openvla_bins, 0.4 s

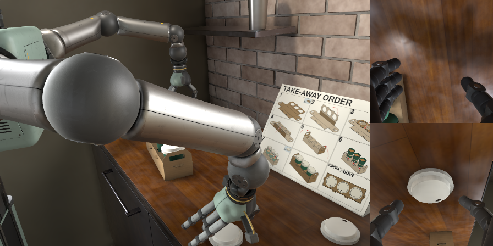R 105 249 724, -6 70 71, -94 19 -27, 83, tips 0 -52 145, 23 101 131, 0 49 146, -23 102 129. L -10 -92 1361, 8 93 36, 96 -16 21, 89, tips 0 54 145, 23 -54 147, 0 -53 147, -23 -52 147. Base. Camera 1452, -8 -93 -36

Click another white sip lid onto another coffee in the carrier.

127 142 143 128 128 128 137 128 136 128 128 128 128 128 120 128 128 127 129 128 128 128 128 128 128 182 128 128 128 128 128 128 128 128 128 128 128 128 128 128 128
